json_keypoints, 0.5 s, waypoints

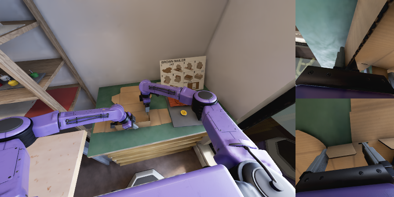R 597 -95 38, 2 0 -100, -100 0 -2, 94. L 441 5 30, -3 -42 -91, 100 -4 -1, 7. Base. Head -11 49. Camera 126 -16 664, 65 -13 -75, -20 -98 0
{"right": {"points": [594.5, -95.4, 158.4, 654.1, -95.6, 39.7, 540.2, -95.2, 37.2]}, "left": {"points": [443.7, 56.2, 139.1, 454.1, 4.9, 30.3, 427.1, 5.9, 30.6]}, "base": [0.0, 0.0, 0.000], "head": [-0.199, 0.850]}

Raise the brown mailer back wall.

{"right": {"points": [575.8, -94.2, 196.6, 625.6, -94.2, 73.7, 513.0, -93.7, 79.9]}, "left": {"points": [446.3, 56.3, 138.5, 455.4, 5.5, 29.7, 435.4, 5.7, 29.7]}, "base": [-0.1, 0.0, -0.001]}
